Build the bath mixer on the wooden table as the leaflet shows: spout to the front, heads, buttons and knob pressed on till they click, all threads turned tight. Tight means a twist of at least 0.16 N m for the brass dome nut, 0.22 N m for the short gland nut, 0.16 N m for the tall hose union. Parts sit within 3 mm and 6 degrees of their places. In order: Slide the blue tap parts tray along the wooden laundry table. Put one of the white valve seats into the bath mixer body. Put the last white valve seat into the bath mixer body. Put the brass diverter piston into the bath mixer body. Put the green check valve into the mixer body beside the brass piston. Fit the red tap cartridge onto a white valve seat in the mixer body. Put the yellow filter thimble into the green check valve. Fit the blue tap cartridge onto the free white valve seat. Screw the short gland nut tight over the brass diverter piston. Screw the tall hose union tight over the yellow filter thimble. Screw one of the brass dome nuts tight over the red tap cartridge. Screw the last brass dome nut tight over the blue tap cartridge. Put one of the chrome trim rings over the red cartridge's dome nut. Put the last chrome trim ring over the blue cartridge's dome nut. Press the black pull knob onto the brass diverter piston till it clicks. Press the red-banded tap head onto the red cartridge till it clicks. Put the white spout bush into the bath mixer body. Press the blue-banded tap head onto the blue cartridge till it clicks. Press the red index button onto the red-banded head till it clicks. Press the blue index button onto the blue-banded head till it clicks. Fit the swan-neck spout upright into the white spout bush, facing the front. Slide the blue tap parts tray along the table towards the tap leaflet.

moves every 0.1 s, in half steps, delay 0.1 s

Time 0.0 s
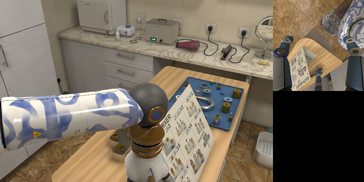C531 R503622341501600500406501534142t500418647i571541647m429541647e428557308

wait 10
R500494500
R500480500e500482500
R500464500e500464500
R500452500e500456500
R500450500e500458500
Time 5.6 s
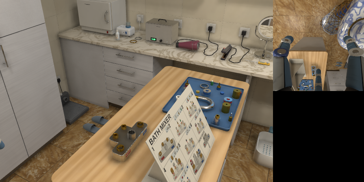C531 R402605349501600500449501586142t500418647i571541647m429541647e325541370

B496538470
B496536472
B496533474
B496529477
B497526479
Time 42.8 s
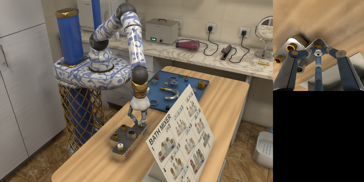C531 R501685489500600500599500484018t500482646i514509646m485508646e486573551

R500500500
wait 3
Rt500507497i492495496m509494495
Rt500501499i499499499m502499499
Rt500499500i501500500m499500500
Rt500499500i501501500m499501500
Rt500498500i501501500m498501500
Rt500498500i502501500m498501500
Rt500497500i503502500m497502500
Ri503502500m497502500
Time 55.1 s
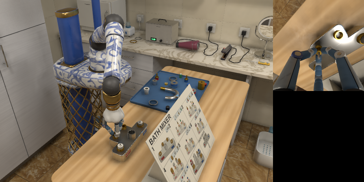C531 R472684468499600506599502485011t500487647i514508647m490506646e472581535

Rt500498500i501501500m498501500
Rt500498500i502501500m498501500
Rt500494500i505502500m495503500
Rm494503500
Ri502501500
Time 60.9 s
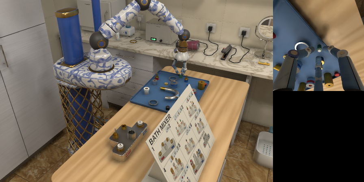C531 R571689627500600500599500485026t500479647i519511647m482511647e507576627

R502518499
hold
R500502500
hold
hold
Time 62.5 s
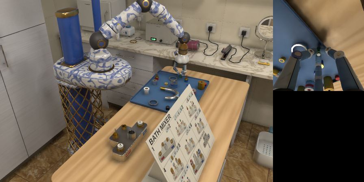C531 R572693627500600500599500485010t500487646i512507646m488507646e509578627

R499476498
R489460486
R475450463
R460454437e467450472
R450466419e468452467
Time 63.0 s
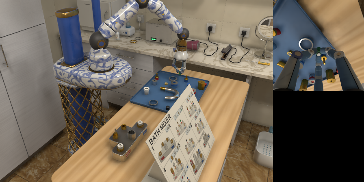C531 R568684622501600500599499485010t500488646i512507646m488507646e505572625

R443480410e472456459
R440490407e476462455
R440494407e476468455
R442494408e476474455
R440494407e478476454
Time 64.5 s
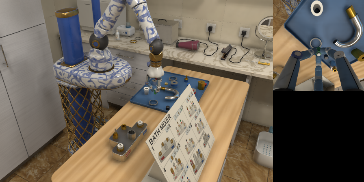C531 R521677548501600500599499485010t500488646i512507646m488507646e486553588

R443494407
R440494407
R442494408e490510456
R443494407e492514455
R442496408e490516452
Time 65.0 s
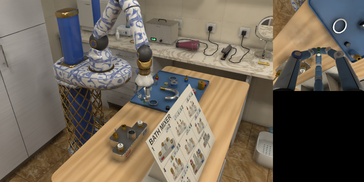C531 R506676523500600500599500485010t500488646i512507646m488507646e481554575

R440494407e487518449
R442494408
R444496409
R444498409
R448502416
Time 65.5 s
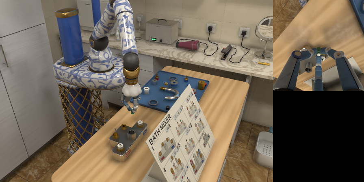C531 R490675498500600500599500485010t500488646i512507646m488507646e478559561

R455506431
R467510450
R482514471
R493512488
hold
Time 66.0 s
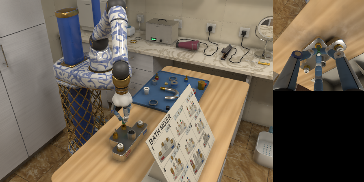C531 R481677484500600500599500485010t500488646i512507646m488507646e475566550

hold
R500500500
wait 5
R501502502
R501504502
R501506502
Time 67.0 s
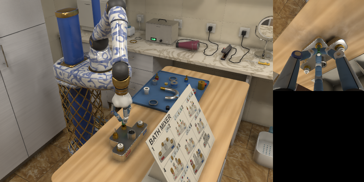C531 R481678484500600500599500484010t500488646i512507646m488507646e475566549

R500508500
R500508500
R500508500
R498510501
R498510501
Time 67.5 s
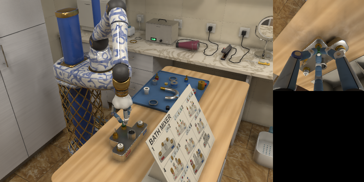C531 R481680484500600500599500484010t500488646i512507646m488507646e475567548

R500510500
R500510500
R500510500
R500510500
R500510500
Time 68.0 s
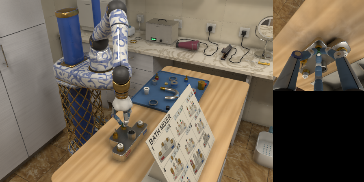C531 R481683484500600500599500484010t500488646i512507646m488507646e475568547

R500508500
hold
hold
Rt500505498i493496497m507496497
Rt500499500i499500500m501500500
Ri501500500m499500500
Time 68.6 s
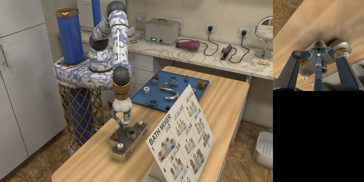C531 R481684484500600500599500484011t500487646i512507647m488507646e475569547

Rt500499499i501501499m498501500
Rt500499499i501501499m497501500
Rt500498500i502502500m497502501
Rt500491500i507505500m491505500
Rt500490500i507505500
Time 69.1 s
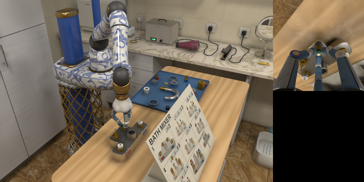C531 R481685484500600500599500484017t500484646i515508647m485509646e475569547

Rt500493500m494503500
hold
R500490500
R500476500i501500500
R507462518
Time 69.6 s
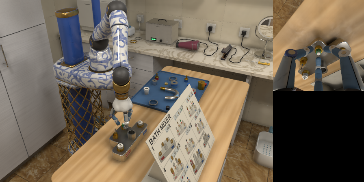C531 R481683484500600500599500484033t500475646i521513646m478512646e475569547

R516452546502498499500e502460547
R525458572502494499500
R533476592500488500500
R536492602501484502500
R539500605501484502500
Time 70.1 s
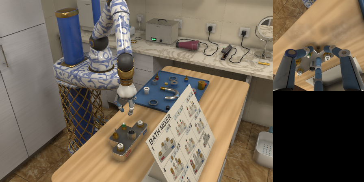C531 R487674501501600499600499491034t500475646i522513646m478512646e475559559

R537502604501484502500
R536504605503484500500
R536504605503484500500
R537504604503484500500
R537504604501484502500
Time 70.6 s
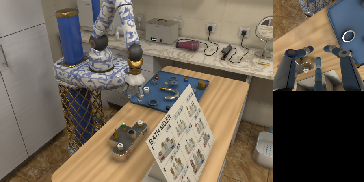C531 R497675529500600500600500505034t500475646i522513646m478512646e474551575

R537504604500484500500
R537502604502482499500
R537502604503484500500
R536504602503484500500e505494545
R537504604502484499500
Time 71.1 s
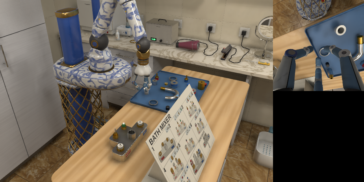C531 R507676557500600500598500520034t500475646i522513646m478512646e473547587

R536504602500484500500
R536504602501484502500
R538504601503484500500
R539504602502484499500
R536502602502484499500
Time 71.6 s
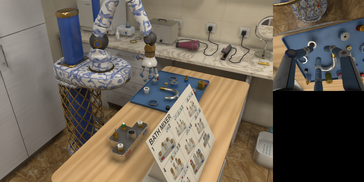C531 R517677584500600499594500535034t500475646i522513646m478512646e475546599

R537502604502484499500
R538504601502484499500
R536508599503484500500
R533510592503484500500
R529512577502488499500
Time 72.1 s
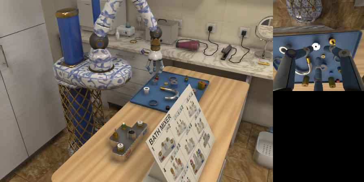C531 R527679612500600500588501548034t500475646i522513646m478512646e480549610

R521516555502492499500
R512516531
R506512513
hold
hold
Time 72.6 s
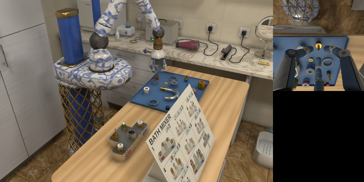C531 R531683623500600500585500553034t500475646i522513646m478512646e485553615

hold
hold
R500500500
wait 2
R502514499
R502530499
R503540500
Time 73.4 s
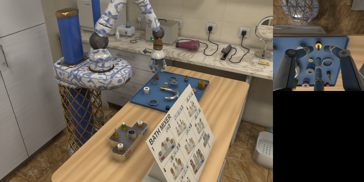C531 R531684622500600500585500553034t500475646i522513646m478512646e487553615

R500540500
R500536500
R500528500
R500520500
R499514498
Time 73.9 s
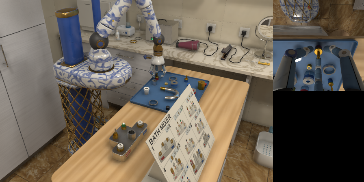C531 R532694622500600500585500553034t500475646i522513646m478512646e494559617

hold
hold
hold
Rt500504500i496498500m504498500
hold
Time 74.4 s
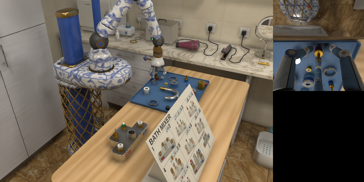C531 R532695622500600500585500553034t500475646i522513646m478512646e495560617

R500500500t500504500i496498500m504498500
Rt500504500i496498500m504498500
Rt500504500i496498500m504498500
Rt500504500i496497500m504498500
Rt500499500i500499500m502499500
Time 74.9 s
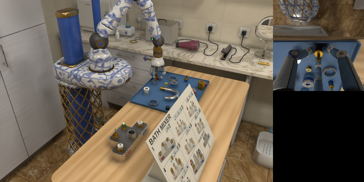C531 R532695622500600500585500553021t500481647i517510647m484509647e495560617

Rt500504498i494496497m506497497
Rt500510495i487493493m512493493
Rt500514494i483490490m516491491
R500490500t500509496i488494494m510494495
R500474500e479484506
R495460484
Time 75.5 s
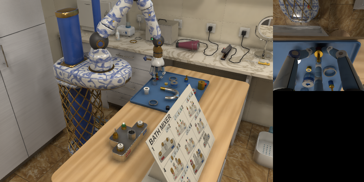C531 R532695622500600500585500553019t500482646i515509646m485509646e495560617

R486450457
R479454429500498500500
R471466410i489492494m511494494
R471480400t500510496i487491493m513493493
R470488396498498501500t500511495i485491492m514492492
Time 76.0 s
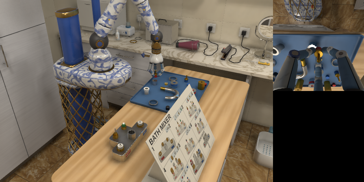C531 R527684609501600501585499553019t500482646i515509646m485508646e485551609

R469492394t500512494i484491491m515491491
R467492395500498500500m514491492
R468492397
R470494396498498501500
R470494396
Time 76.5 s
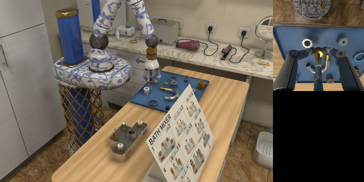C531 R519681581501600501584499555018t500483646i515509646m485508646e480548594

R470494396
R467494395500498500500
R470494396
R468492397
R470492396e495510463
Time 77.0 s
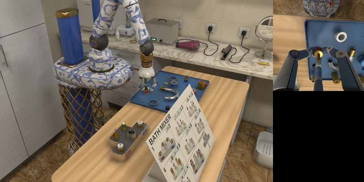C531 R510680553500600501583499556018t500483646i515509646m485508646e476549581

R469492394497498500500
R470494396t500511495i486491492m513492493
R468494397498498501500t500512495i485490492m515492492
R468494397
R469494394t500508496i490493494m510494495
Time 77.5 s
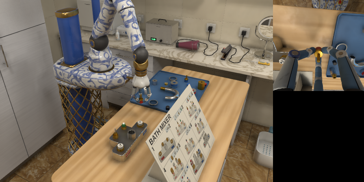C531 R502678525500600501582499557018t500482646i515509646m485508646e474553569

R469492394499498498500t500509496i488493494
R469492394t500510495i487492493m512492494
R470494396t500512495i485491492m513492493
R470494396497498500500t500512494i485491491m514491492
R470494396
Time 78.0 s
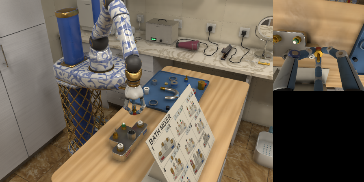C531 R493676496500600501581499558019t500482646i515509646m485508646e471561554

R468492397t500510495i487492493m512493493
R468492397499498498500t500512494i486491492m514492492
R470494396i485491492
R470498396
R472502405497498500500
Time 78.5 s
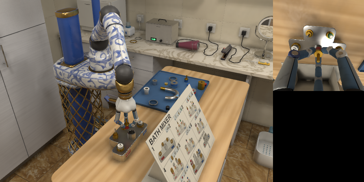C531 R485674468500600501580499560018t500482646i515509646m485508646e467574538

R477506421
R482510443
R491514466
R497510484t500510495i487492493m512493493
R501504494t500508497i490494495m510494495
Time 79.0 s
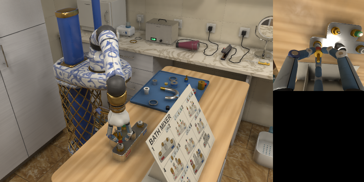C531 R479676450500600501580499561018t500482646i515509646m485508646e464592527

hold
hold
Rt500509496
hold
hold
hold
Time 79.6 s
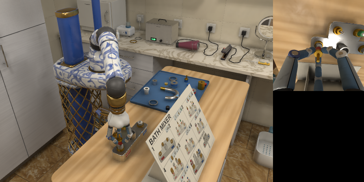C531 R479677449500600500580500561019t500482646i515509646m485508646e463593526

R501502502
R500506503
R500508503
R500508503
R500508500
R500510500
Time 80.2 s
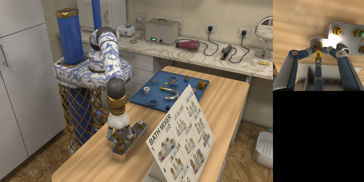C531 R479679450500600500580500561019t500482646i515509646m485508646e464593526

R500510500
R500510500
R500506500
R500502500
hold
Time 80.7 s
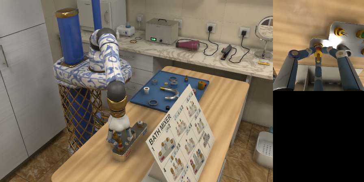C531 R479681450500600500580500561019t500482646i515509646m485508646e464594526

hold
Rt500505498i495497498m505497498
Rt500499500i499500500m501500500
Ri501500500m499500500
Rt500498500i501500500m499501500
Rt500498500i502501500m498501500
Rt500497500i502501500m498501500
Ri503502500m497501500
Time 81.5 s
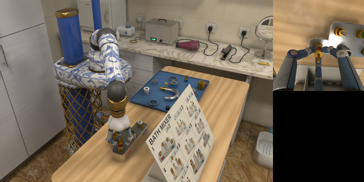C531 R479681450500600500580500561025t500479646i518510647m482510646e464594526

Rt500498500m497502500
hold
Rt500499500i501501500
R500490500t500499500m499501500
R500474500
R501450504e506476511
